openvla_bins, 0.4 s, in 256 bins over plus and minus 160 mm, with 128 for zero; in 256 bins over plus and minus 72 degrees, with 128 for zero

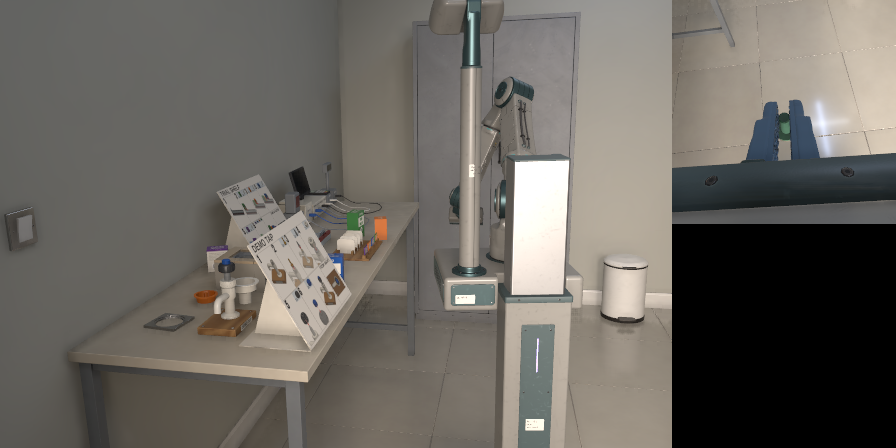R 465 13 2253, 26 43 87, 95 3 -30, 9. Base. Camera 654, -4 -97 -22

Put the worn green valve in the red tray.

51 132 120 127 101 122 0 128 128 128
